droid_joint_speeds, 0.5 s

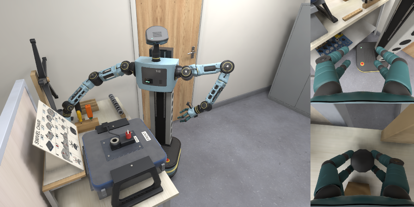R joints 40 70 -70 48 -91 39 -70, 433 -686 698, 27 -25 -93, -67 -74 0, 35, tips 19 -25 130, 19 26 131, -19 24 130, -19 -24 130. L joints 34 110 -99 134 145 -38 -44, 146 229 803, -5 -80 -60, -100 7 0, 59, tips 19 38 131, 19 -37 131, -19 -37 131, -19 37 131. Torso joints 652. Base. Camera 1299 366 1635, -81 -25 -52, -28 96 -2

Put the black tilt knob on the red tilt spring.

[0.03, 0.11, 0.00, 0.16, -0.05, 0.05, 0.08, 0.82, 0.000, 0.000, 0.000, 0.000, 0.000, 0.000, 0.000, 0.000, 0.000, 0.000, 0.000, 0.000, 0.00, 0.00, 0.00, 0.00, 0.00, 0.00, 0.00, 0.46, 0.000, 0.000, 0.000, 0.000, 0.000, 0.000, 0.000, 0.000, 0.000, 0.000, 0.000, 0.000, 0.000, 0.000, 0.000, 0.000]
